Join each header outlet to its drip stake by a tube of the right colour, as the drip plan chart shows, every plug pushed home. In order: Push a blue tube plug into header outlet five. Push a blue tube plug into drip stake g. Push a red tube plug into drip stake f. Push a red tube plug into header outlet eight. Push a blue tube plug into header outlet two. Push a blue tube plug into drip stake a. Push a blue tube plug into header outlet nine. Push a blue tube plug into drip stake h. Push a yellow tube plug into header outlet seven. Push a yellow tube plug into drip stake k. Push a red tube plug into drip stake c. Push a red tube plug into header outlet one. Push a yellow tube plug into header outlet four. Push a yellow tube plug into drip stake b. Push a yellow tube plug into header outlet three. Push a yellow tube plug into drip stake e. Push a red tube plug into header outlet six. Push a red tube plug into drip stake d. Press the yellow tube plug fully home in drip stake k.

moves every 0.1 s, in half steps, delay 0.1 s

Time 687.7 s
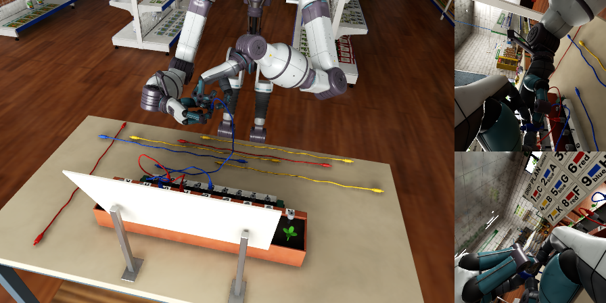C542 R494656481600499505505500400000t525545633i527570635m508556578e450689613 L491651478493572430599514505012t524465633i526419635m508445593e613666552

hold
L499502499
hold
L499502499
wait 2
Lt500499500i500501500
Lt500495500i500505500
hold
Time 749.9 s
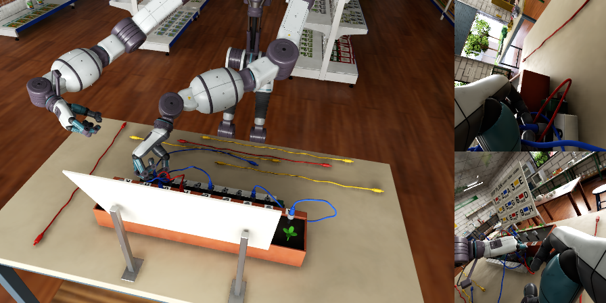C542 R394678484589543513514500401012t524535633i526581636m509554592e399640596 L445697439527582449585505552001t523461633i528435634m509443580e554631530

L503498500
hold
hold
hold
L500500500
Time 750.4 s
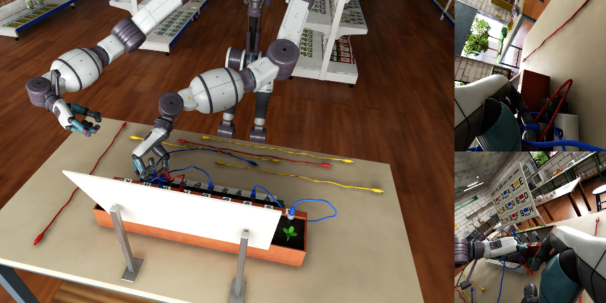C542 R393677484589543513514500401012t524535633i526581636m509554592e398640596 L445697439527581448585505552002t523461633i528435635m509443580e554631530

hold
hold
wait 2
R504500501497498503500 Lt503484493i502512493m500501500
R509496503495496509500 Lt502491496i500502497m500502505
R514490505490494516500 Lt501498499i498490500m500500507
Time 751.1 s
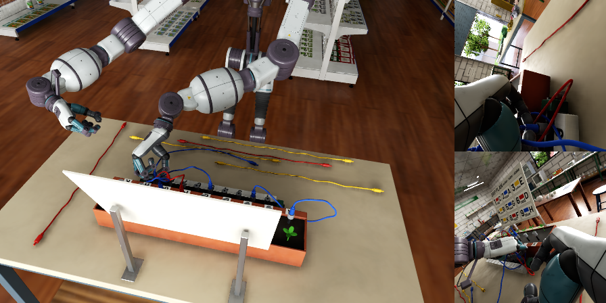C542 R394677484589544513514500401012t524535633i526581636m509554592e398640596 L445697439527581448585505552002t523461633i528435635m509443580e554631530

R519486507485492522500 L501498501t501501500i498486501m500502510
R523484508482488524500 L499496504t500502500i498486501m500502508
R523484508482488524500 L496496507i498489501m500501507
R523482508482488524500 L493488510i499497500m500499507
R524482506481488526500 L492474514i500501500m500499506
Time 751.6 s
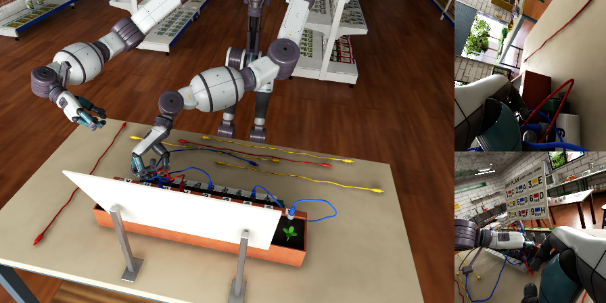C542 R398674486578562513524490403012t524535633i526581636m509554592e395642604 L445695440527581448585505552010t524463633i526419635m509446591e554630530

R526480508481488526500 L491454521501498501500m500499503
R524480509481490526500 L492438526i500502500m500500498
R526480511481490526500 L501428534506492506500e522476482
R526482511482488524500 L512422539509486508500t500499500
R527482509481488526500 L531428540513482512500
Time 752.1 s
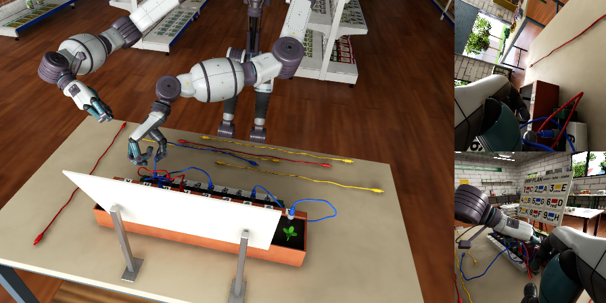C542 R404670488559581507537481409012t524535633i526581636m509554592e391643613 L443683446526583451584506555010t524463634i526421635m509445594e558627527

R526484511481488526500 L550444540516478515500
R526482511481488526500 L573466534516476515500
R527480509482488524500e484490523 L588482529514478514500e586516494
R527484509482488524500 L604500524514480511500e599520498
R526484508481488526500 L609506521513482510500e602522503
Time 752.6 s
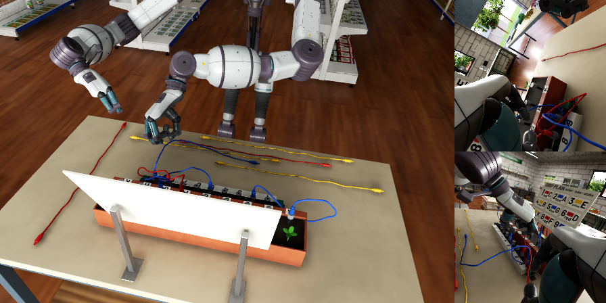C542 R410665490537593497553477418012t524535633i526581636m509554592e387642619 L458670457522591465571509570009t524463634i526421635m509445593e576628525

R524484509481488526500 L611510520513482510500e604524510
R526482511481488526500 L611508520513482510500e602522514
R527484512482488524500 L611508523513482510500e602520520
R526486511484488526500 L611510523512484511500e602518526
R524486509481490526500 L611512520512484511500e601516530
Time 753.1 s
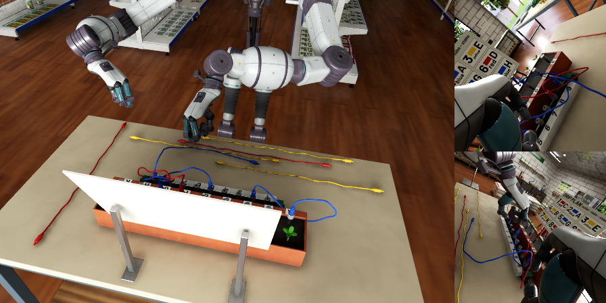C542 R416661492514598483567478429012t524535633i526581636m509554592e384640626 L487671463516596478558508581009t524463634i526421635m509445593e604634528

R526486511481488526500 L609518519513482510500e598514533
R524486512481488526500 L607530521513484510500
R526486511481488526500 L602540520513484510500
R526488511482488527500 L601548519512484508500
R526486511482488527500 L597554517510486510500
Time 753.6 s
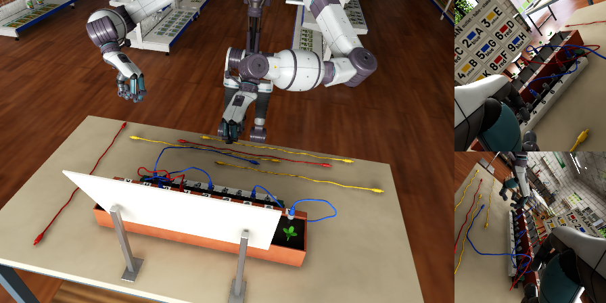C542 R422657494493594466579484440012t524535633i526581636m509554592e381638631 L515677469508599490545505589009t524463634i526421635m509445593e631639538

R524486512482488524500 L591558518510486510500e582508550
R524490512482488524500 L585562518509486508500e572504549
R521490509482490524500 L565566513506490506500
R520488508484490523500 L543570507504494504500
R516494507489492517500 L520562505
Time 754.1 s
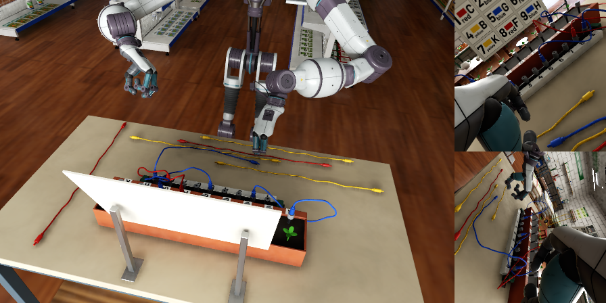C542 R427653496476583449587495451012t524535633i526581636m509554592e379636636 L538693474501600498534502594009t524463634i526421635m509445593e650642551

R509498503493496510500 L507544501
R503498500496498504500 L500522500500500500500
hold
hold
hold
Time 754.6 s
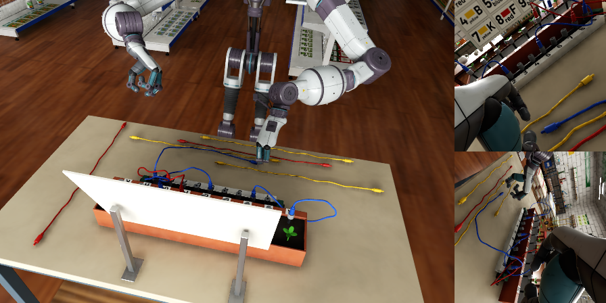C542 R429652497471577443589500454012t524535633i526581636m509554592e379636637 L540703475500600500533500595009t524463634i526421635m509445593e652646555

L497504500500508500500
R500502500 L492508500500516500500
L490512502500524500500
L486514503501532501500
L486516503501536501500e507482490
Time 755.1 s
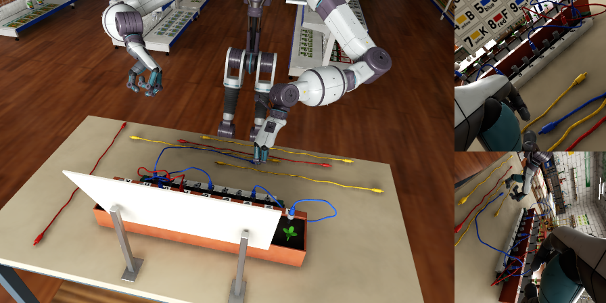C542 R429652497471577443589500454012t524535633i526581636m509554592e379636637 L539704475500600499542500591009t524463634i526421635m509445593e652645555

L486516503500536500500e505480489
L489518503500532500500
L492520503501524501500
L496524502501514501500
L497524500
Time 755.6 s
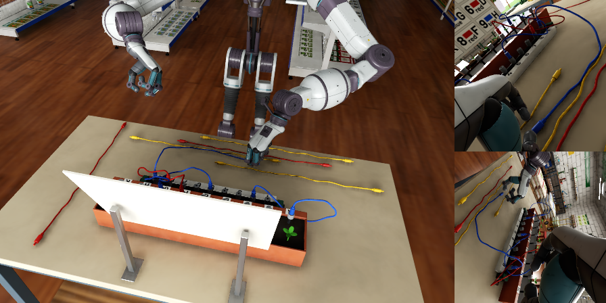C542 R429652497471577443589500454012t524535633i526581636m509554592e379636637 L535709476501600499567500574009t524463634i526421635m509445593e652641552

L500520500
L500514500
L500508500
hold
hold
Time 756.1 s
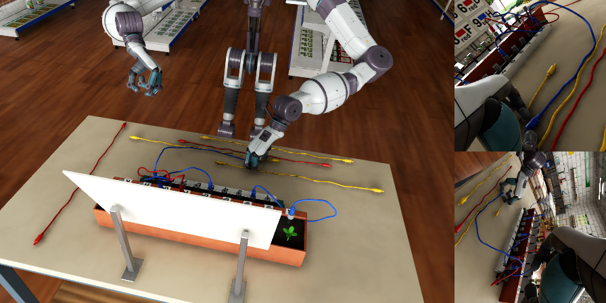C542 R429652497471577443589500454012t524535633i526581636m509554592e379636637 L535713476500600500569500573009t524463634i526421635m509445593e652643553

hold
R500500500
hold
Lt500499500i500501501
Lt500496500i501504501
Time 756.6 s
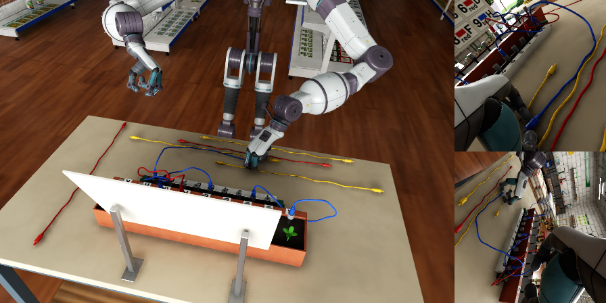C542 R429652497471577443589500454012t524535633i526581636m509554592e379636637 L535713476500600499569501573009t524463634i526421635m509445593e652643553

Li501505500
Lt500496500i501505500
Lt500497500i500505500
Lt500497499i500505500
Lt500501499i500502500
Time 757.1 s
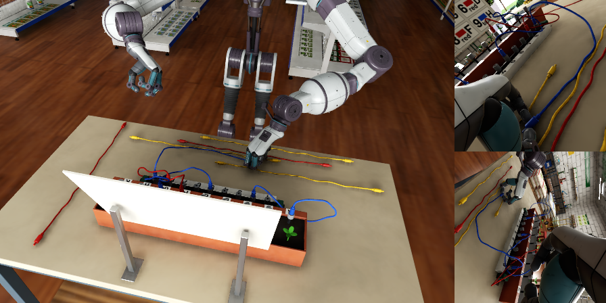C542 R429652497471577443589500454012t524535633i526581636m509554592e379636637 L535713476500600499569501573002t524458634i527426636m509446593e652643553

Lt500496497i501505497m500500498
Lt501490496i502510495m500501496
Lt502486494i503513493
Lt502489495i502511495m500500496
Lt502489495m500500496
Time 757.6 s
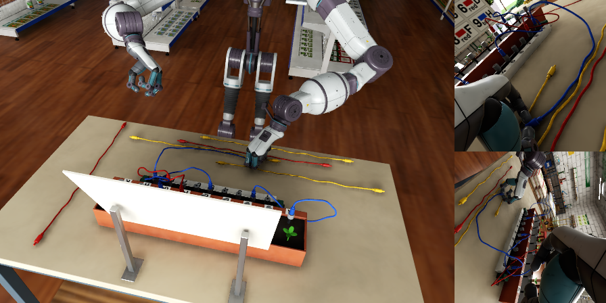C542 R429652497471577443589500454012t524535633i526581636m509554592e379636637 L535713476500600499569500573000t524456632i528429634m509446590e652643553

Li502512495m500500496
Lt502488495i502512494m500500496
Lm500500496
hold
Lt502487494i502513493m500500496
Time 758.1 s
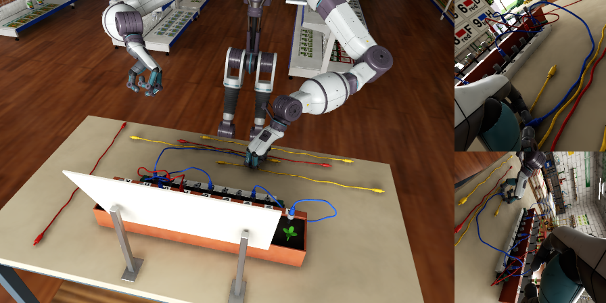C542 R429652497471577443589500454012t524535633i526581636m509554592e379636637 L535713476500600499569501573000t524455632i527430635m509446584e652643553

hold
R501500499
R507498498 L500498500m500499498
R514494500 L499488501500500500500
R527490501 L493470502502500504500
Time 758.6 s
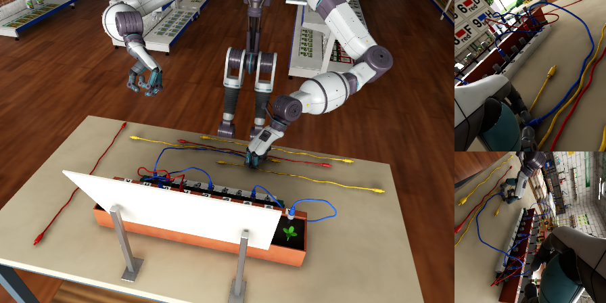C542 R430652497471577443589500454012t524535633i526581636m509554592e379636637 L535713476500600500569500573000t523455632i527430635m509446580e652643553

R538486500 L486454500504500507500
R545484502 L477446501510500515500
R548484502 L472444504513500524500
R550482500 L470448502516498529500
R550482500 L469452504516498532500e506492500
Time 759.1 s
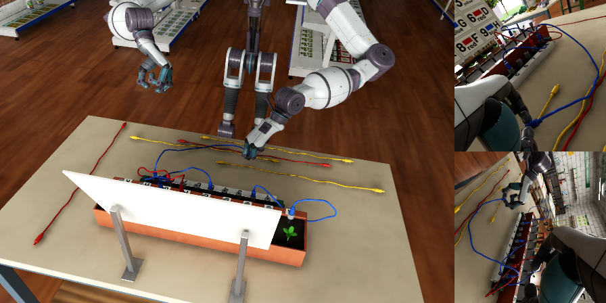C542 R440648497471577443589500454012t524535633i526581636m509554592e381638632 L530701477489599505569504573000t523455632i527430635m509445579e653640552

R550482500 L468454502518500534500
R548484502 L468452502518500534500
R548484502 L466456504519500535500
R548482499 L466456504518498536500
R550482500 L463460504518498534500
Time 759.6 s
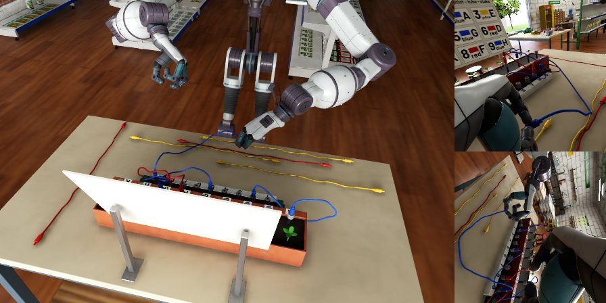C542 R453643497471577443589500454012t524535633i526581636m509554592e385641623 L520688478461590520566512574000t523455632i527430635m509445579e653640552

R550482500 L459464505518500534500
R548482502 L455466507516500535500
R548484502 L453470505518498534500
R547482500 L451470505519498535500
R545486499 L452470504519500535500
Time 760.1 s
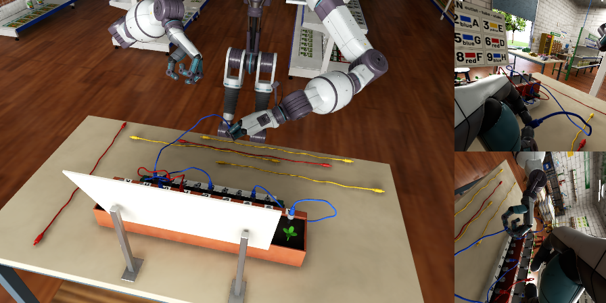C542 R466638498471577443589500454012t524535633i526581636m509554592e391644614 L508677480436569533560519577000t523455632i527430635m509445579e648648554

R539494493 L452472507518500534500
R531500488 L451470505516498535500
R522510482 L449470507516498535500
R515516478 L448472508518498534500e444554521
R511518474 L448470508518500534500e438554521
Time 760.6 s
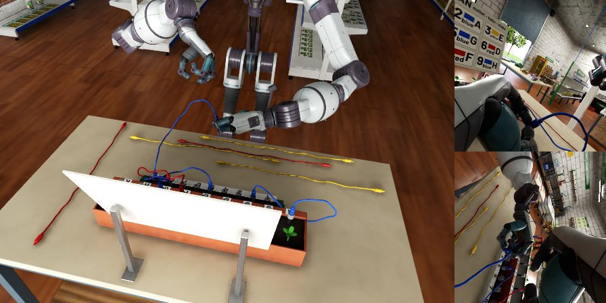C542 R476637495471577443589500454012t524535633i526581636m509554592e396646605 L494667482418540541553524581000t523455632i527430635m509445579e635662558

R511520474 L449472507518500534500e430556527
R511522474 L451474508516498532500e427554530
R512520476 L455474507515498531500e431546529
R512520478 L466484506512500522500e445534523
R511518480 L479490505509500514500
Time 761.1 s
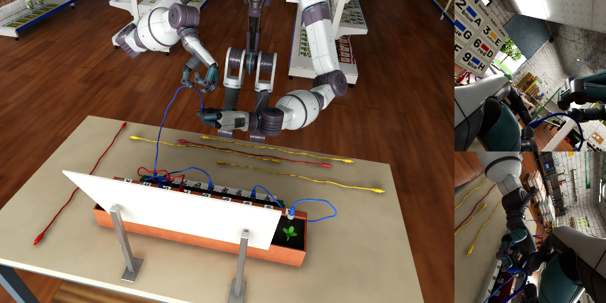C542 R479642489471577443589500454012t524535633i526581636m509554592e401649601 L481658484411508545545526585000t523455632i527430635m509445579e617675564

R507512484 L490492502
R505510489
L500502500501500501500
hold
hold
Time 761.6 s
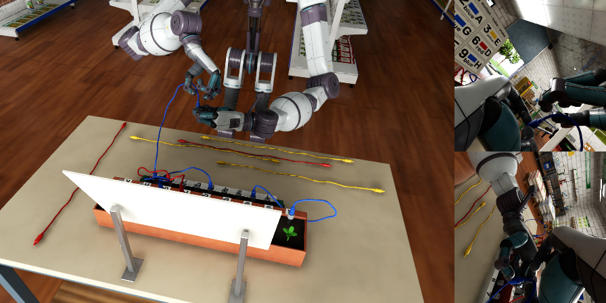C542 R481646485471577443589500454012t524535633i526581636m509554592e403650600 L478656484411500545544526586000t523455632i527429635m509445579e612678566

hold
hold
hold
R501506499494498503500
R500514497487498505500
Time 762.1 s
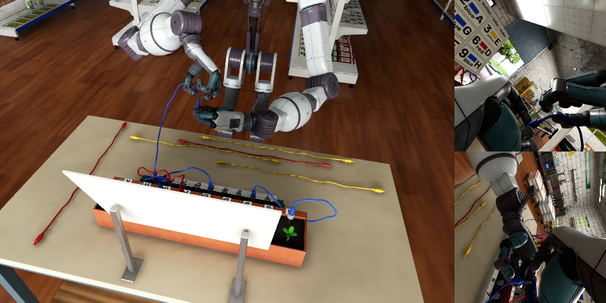C542 R480645485471576442589500454012t524535633i526581636m509554592e403650600 L478656484411500545544526586000t523455632i527430635m509445579e612678566

R497522497479498505500
R498526496473496505500
R498528496470496508500
R497528494470496508500
R498524496475498506500
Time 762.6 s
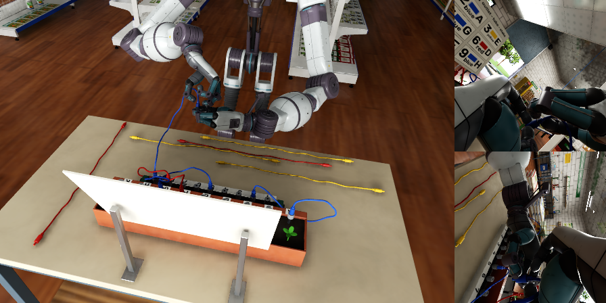C542 R480651483469561427590495458012t524535633i526581636m509554592e403656609 L478656484411500545544526586000t523455632i527429635m509445579e612678566

R498518496482498505500
R500510497m500500501
hold
hold
hold
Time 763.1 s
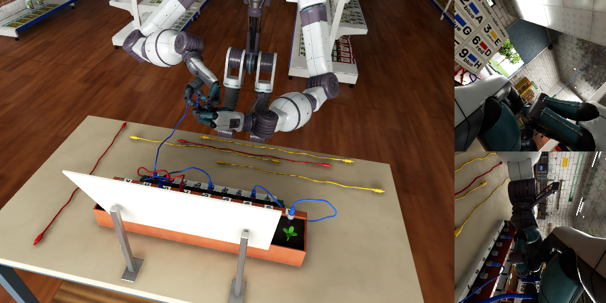C542 R480654482468552421591493459012t524535633i526581636m509554593e403660615 L478656484411500545544526586000t523455632i527430635m509445579e612678566

hold
hold
Rt500502501i500497500
Rt500504501i500495500
Ri500495500
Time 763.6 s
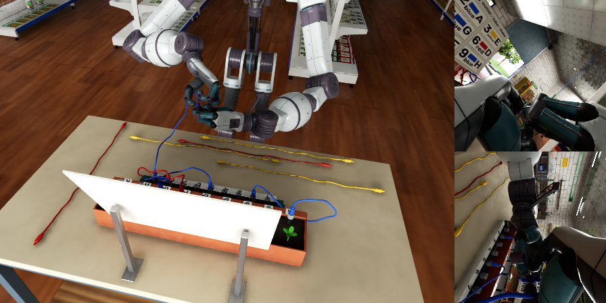C542 R480654482468552421591493459011t524536633i526580636m509554593e403660615 L478656484411500545544526586000t523455632i527430635m509445579e612678566

Rt500503500i501495500
Rt500498500i501495500
Ri501495500
Ri500495500
Ri500495500
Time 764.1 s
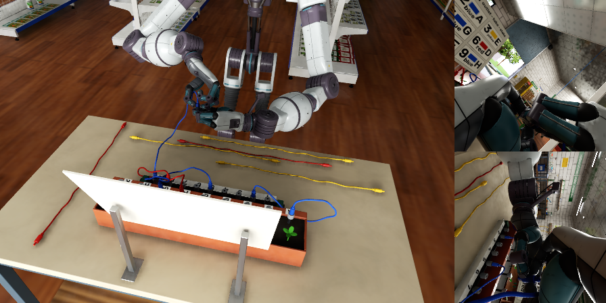C542 R480654482468552421591493459006t524536634i527572636m509554593e403660615 L478656484411500545544526586000t523455632i527430635m509445579e612678566

Ri500495500
Ri501494499
Ri501494499
Rt500503499i500498499
Rt501510497i501493496m500500497
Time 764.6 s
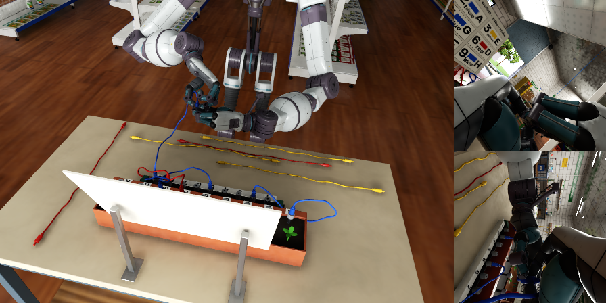C542 R480654482469552421591493459005t524535634i528567636m509554593e403660615 L478656484411500545544526586000t523455632i527430636m509445579e612678566

Rt502516494i503488492m500499496
Rt502518493i503484491
Rm500500496
Rm500500496
Ri501484491
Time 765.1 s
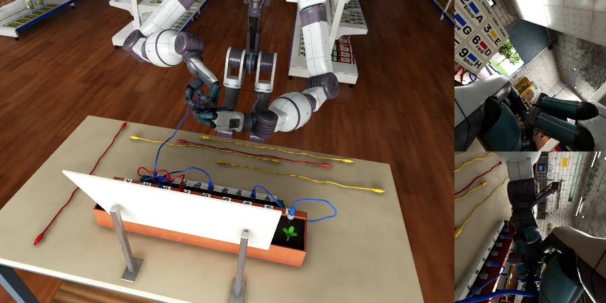C542 R480654482469552421591493459001t524539633i529566636m509555590e403660615 L478656484411500545544526586000t522455633i527430636m509445579e612678566

Rt502517493m500500496
hold
hold
Ri503484490m500500496
hold
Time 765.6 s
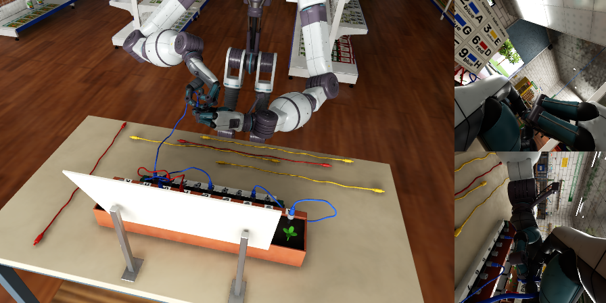C542 R480654482469552421591493459001t523539633i528566636m509555587e403660615 L478656484411500545544526586000t522455633i527430636m509445579e612678566

hold
Rm500500496
hold
hold
Rm500500497
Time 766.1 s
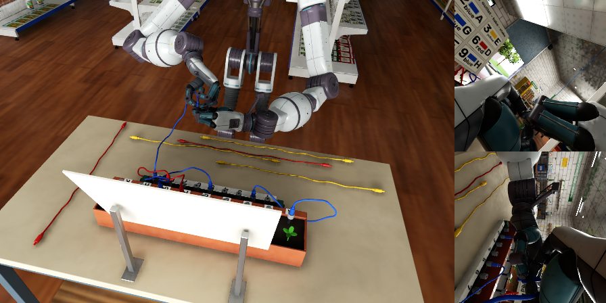C542 R480654482469552421591493459001t523539633i528566636m509556582e403660615 L478656484411500545544526586000t522455633i527430636m509445579e612678566

Lt502493497i501507496
Lt500499500i500501500
Lt500501500i500499500
hold
Lt500501499i500499499
Lt501502499i500499499
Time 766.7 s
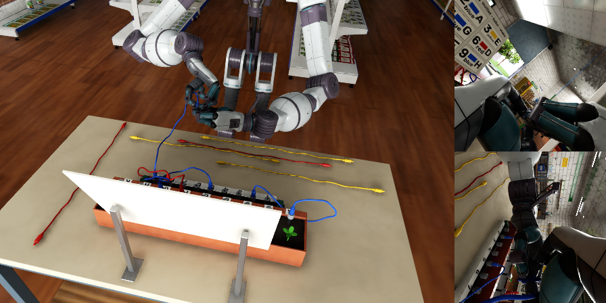C542 R480654482468552421591493459001t523539633i528566636m509556580e403660615 L478656484411500545544526586000t522456633i527428636m509445579e612678566

Lt500506500i499495499m500500501
Lt502509500i499490499m500501507
Lt501508501i499492500m500502509
Lt501504500m500501509
Lt501500501m500500507
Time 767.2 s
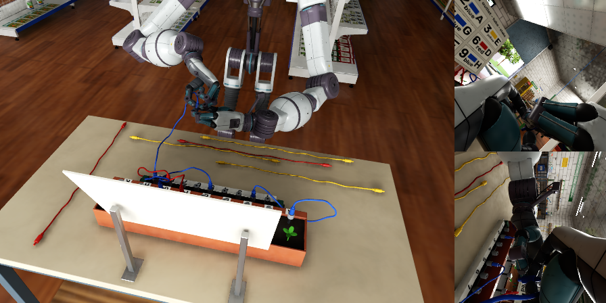C542 R480654482468552421591493459001t523539633i528566636m509556580e403660615 L478656484411500545544526586012t523465633i526419635m509447586e612678566

Lm500499505
R500496500 L503500500
R499492499 L504500498
R493488490500502500500 L511502494
R484488474503506497500 L517504491m500500501
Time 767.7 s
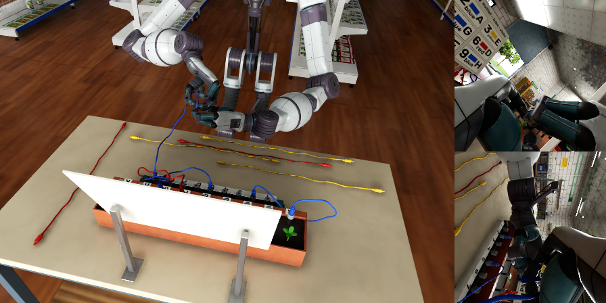C542 R479653482468552421591493459001t523539633i528566636m509556580e403660615 L479656484411500545544526586012t524464633i526418635m509446592e612678566

R472494454506512494500 L522504488
R457502435507516493500 L525504485
R450510422508518491500 L525506482499500499500
R446514415507520490500 L522510480500498497500i500501500
R446514415507520490500 L519512474501498493500
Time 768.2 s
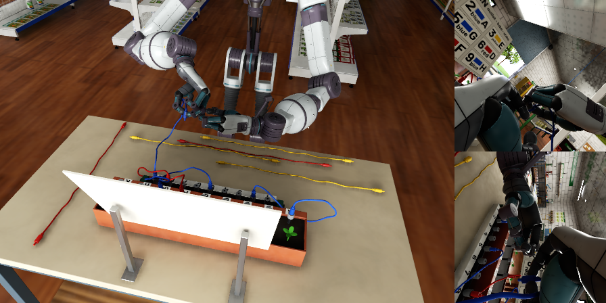C542 R469653466462559428585490447001t523539633i528566636m509556580e406659606 L485658480411501545544526586012t524464634i526418635m509446593e614678566

R444514416508520491500 L519516468504498487500
R444512416510522490500 L517516461504498484500
R444514416510522490500 L517522459502496483500e525464465
R446516415508520491500 L516522460502496483500
R444514414507520490500 L517520459504496482500
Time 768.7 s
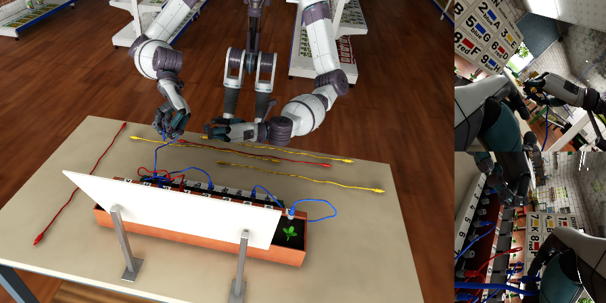C542 R454658444456568442572488431001t523539633i528566636m509556580e415656592 L489663471410510543544518588012t524464634i526419635m509446593e619672560

R446514418507520490500 L513520460504496482500
R449516421507520493500 L515520459502496483500
R456526430506516494500 L516520460502496483500
R469538446504510496500 L516520460504496482500
R481546462501506499500 L515520461504496482500
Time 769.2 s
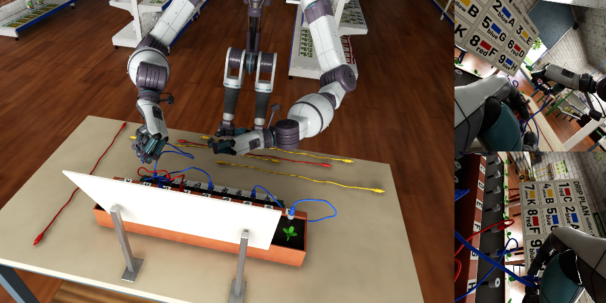C542 R441664424453576455559489420001t523539633i528566636m509556580e425649576 L493669460411522541543508590012t524464634i526419635m509446593e622663552

R490552476 L513518463502498483500
R494548486 L511514469502498486500
R496536493 L507510479501498490500
R498520496 L505504489500498494500
R501508499499500499500 L503502497
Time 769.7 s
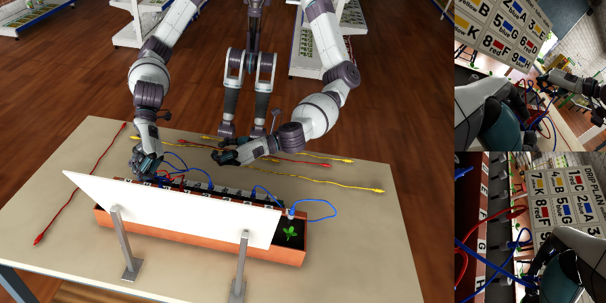C542 R438675419452576456557489419001t523539633i528566636m509556580e430649573 L496673452414531540542500591012t524464634i526419635m509446593e622656546

hold
hold
hold
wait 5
R501502499504500498500
R500506497510500496500
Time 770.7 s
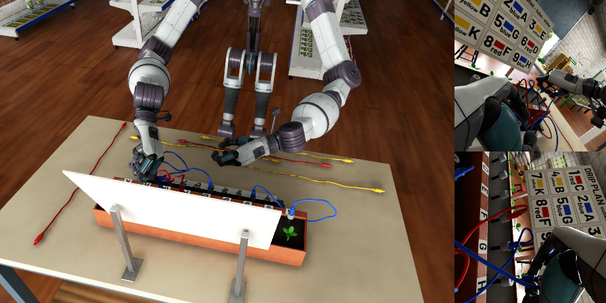C542 R439676419453576456557488419001t523539633i528566636m509556580e430650573 L497673452414532540542500591012t524464634i526419635m509446593e622656546

R498508493517500494500
R498510490520500494500
R500508492518500492500
R498508496514500494500
R500506500
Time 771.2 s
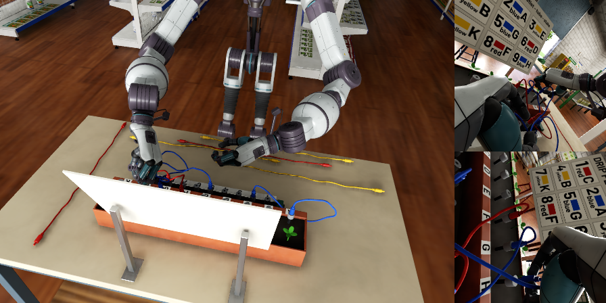C542 R439678417457584467557496418001t523539633i528566636m509556580e433643567 L497673451414532539542500591012t524464634i526419635m509446593e622656546

R500504500
R500508500
R500508500
R500508500
R500508500
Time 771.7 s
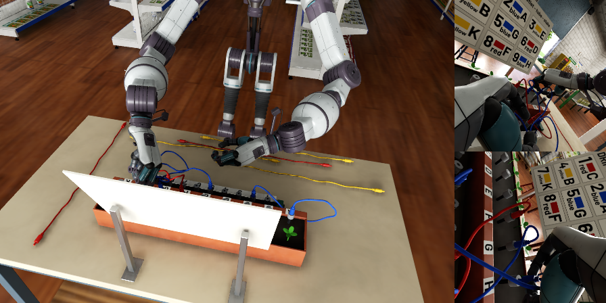C542 R439680417458585469557498418001t523539633i528566636m509556580e434642566 L496673452414532540542500591012t524464634i526419635m509446593e622656546

hold
hold
hold
R497506500500500497500
R496510499500500494500
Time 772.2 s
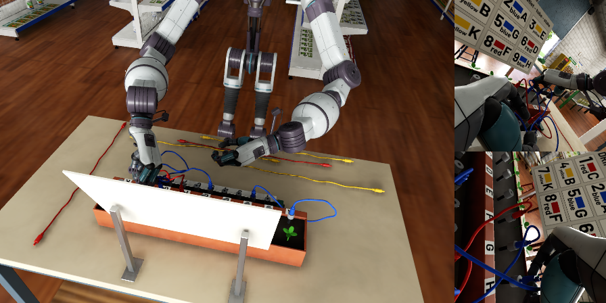C542 R439681417458585469557498418001t522539633i528565636m509556580e434642566 L497674452414532540542500591012t524464634i526419635m509446593e622656546

R496514499
R497516500
R497520500
R497522497500500500500
R496524499
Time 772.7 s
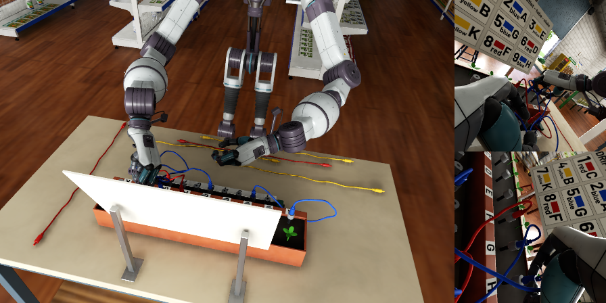C542 R439682417460586469557496418001t521540633i528565635m509556579e434643566 L497673452414532539542500591012t524464634i526419635m509446593e622656546

R496528499
hold
R496516499
R496510499
R496506499
